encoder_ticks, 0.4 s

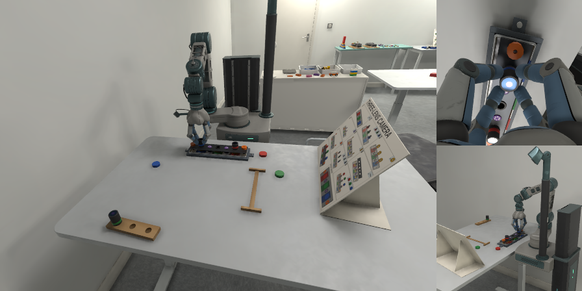R joints 76 -83 -13 139 0 55 -141, 328 -134 75, 0 0 -100, -85 53 0, 30, tips 0 -25 157, 26 0 158, 0 24 158, -24 0 157. Torso joints 577. Base. Camera 1165 189 568, -82 -23 -52, -23 97 -7
2912,1104,1896,3624,2051,2671,445,30,0,-25,157,26,0,158,0,24,158,-24,0,157,577,0,0,2048

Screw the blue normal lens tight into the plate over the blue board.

2893,1124,1887,3638,2051,2667,761,12,0,-20,156,18,0,155,0,16,154,-16,0,155,577,0,0,2048
